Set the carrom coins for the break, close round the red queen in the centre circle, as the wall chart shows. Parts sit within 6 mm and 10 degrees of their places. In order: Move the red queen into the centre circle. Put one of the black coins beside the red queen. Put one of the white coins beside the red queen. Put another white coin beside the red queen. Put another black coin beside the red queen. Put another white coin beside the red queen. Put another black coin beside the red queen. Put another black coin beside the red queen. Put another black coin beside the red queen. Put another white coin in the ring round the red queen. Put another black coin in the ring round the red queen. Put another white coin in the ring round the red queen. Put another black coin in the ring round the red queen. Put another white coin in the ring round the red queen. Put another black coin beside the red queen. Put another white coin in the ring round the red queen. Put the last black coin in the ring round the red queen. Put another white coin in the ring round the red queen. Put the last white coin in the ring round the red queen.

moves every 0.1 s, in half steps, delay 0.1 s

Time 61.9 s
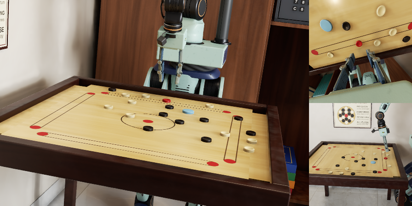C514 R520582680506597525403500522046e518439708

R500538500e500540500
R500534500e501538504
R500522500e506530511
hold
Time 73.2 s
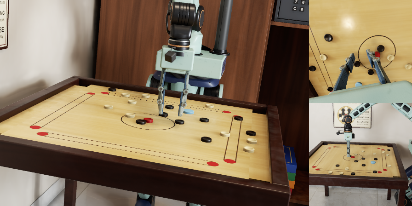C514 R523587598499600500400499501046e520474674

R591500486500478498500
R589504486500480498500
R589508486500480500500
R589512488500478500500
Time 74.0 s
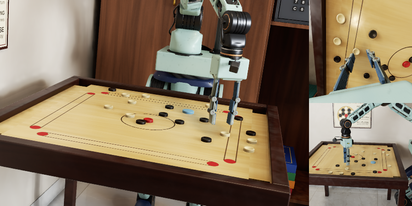C514 R559590593500600500404500472046e535482667

R510504500500498500500
hold
hold
R500514498498500500500
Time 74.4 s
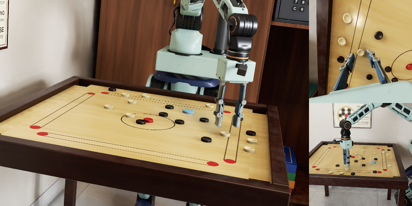C514 R561591592500600500404500471046e536482667

R501526496
R500530498
R500524500
R500516500
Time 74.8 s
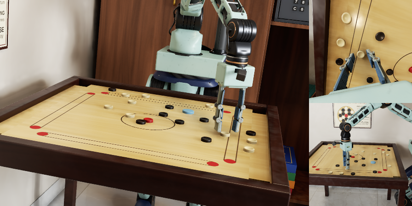C514 R561596592500600500404500471046e536485665

R500510500
hold
R500502500
hold
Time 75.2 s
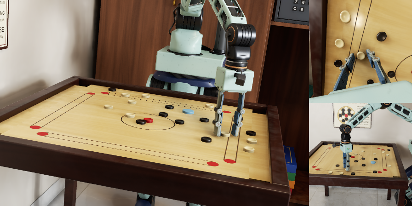C514 R561598592500600500404500471046e536485665

R500500500500500500480
hold
hold
hold
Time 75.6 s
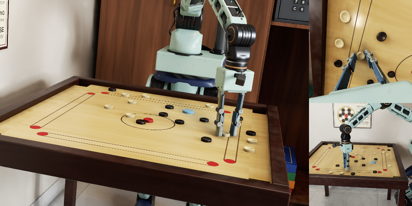C514 R561598592500600500404500471030e536485665

hold
hold
R500492500500500500493
R500476500500500500504
R488470502500496500500
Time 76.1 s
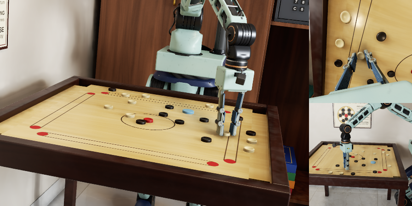C514 R561596592500600500404500471030e536484666

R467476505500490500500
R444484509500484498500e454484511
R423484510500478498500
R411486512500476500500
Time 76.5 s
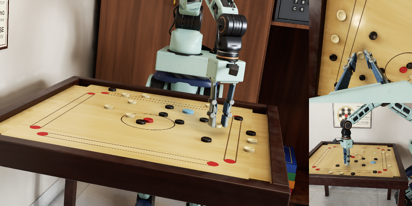C514 R549591594501600499408500460030e527480669

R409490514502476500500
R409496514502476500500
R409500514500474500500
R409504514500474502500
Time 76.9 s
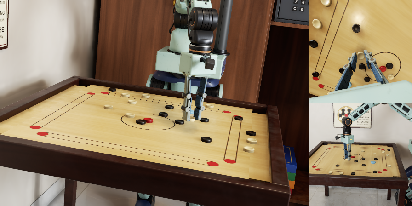C514 R532590597501600500416501445028e518478672

R409510514500476502500
R417516511500478500500
R430516509500480500500
R450512506500486502500
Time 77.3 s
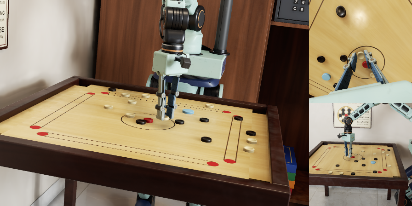C514 R511593600501600500429500430029e506479676

R469510505500492502500
R483506503500496500500
hold
hold
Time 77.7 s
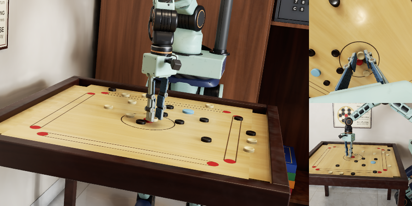C514 R507594601500600500432500427029e503479676

hold
hold
R498510500
R498520502502500502500
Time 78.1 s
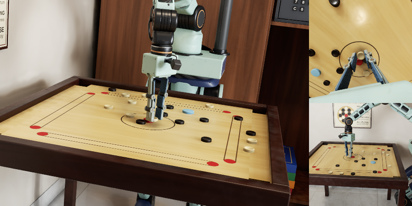C514 R507595601500600500432500427029e503480676

R495520503
R495512503
R495506503
R498504502500500500517
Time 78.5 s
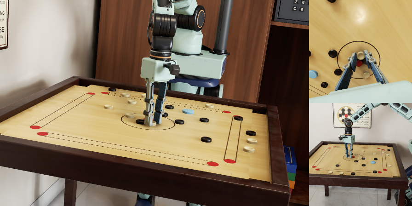C514 R506598601499600500432500427029e503481675

hold
hold
hold
R502498500
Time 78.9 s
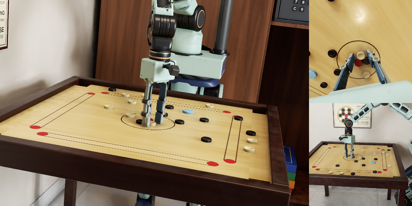C514 R505598601499600500432500427046e503481675

R502484500
R500468500
R488470510
R474480522
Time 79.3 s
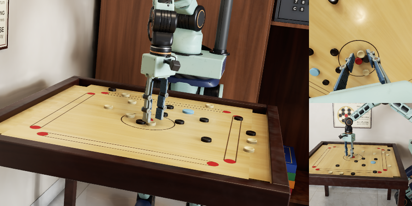C514 R505593602499600500432500427046e503478677

R462486537e471478532
R452484545e468474539
R446490548500500498500e471476540
R448496547
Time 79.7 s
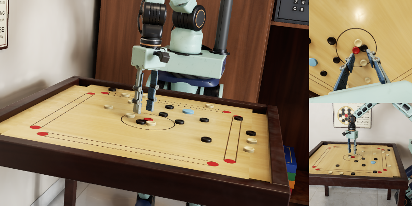C514 R495590611500600500432500427046e497473685

R457500540
R466502533
R479504521
R486504512
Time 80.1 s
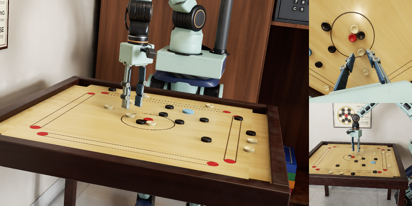C514 R487590619500600500432500427046e494470690

R493502505
hold
hold
hold
R502514500
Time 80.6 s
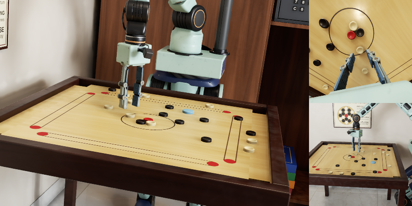C514 R486591619500600500432500427046e493470691

R502528500500500502500
R502530498
R502522498
R500516500
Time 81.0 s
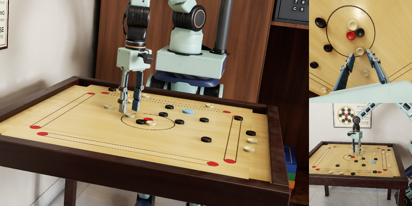C514 R487596619499600500432500427046e493473688

R500510500
R500504500
hold
R500500500500500500480
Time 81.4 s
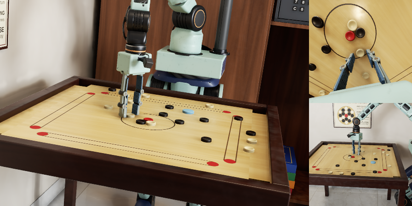C514 R487598619499600500432500427046e493473688

hold
hold
hold
hold
